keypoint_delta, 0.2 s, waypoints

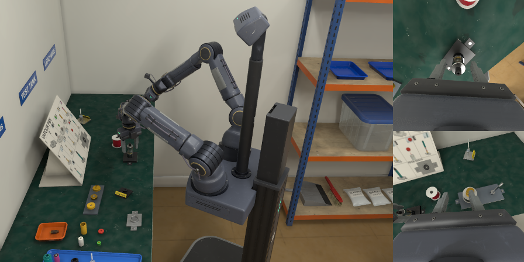R -268 965 1927, -75 66 6, 8 1 100, 50. L -279 1096 1676, 0 100 0, 78 0 62, 60. Base. Camera 1159, 3 50 86, 100 -5 0

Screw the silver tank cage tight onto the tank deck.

R500500500 L500498500 B500500500
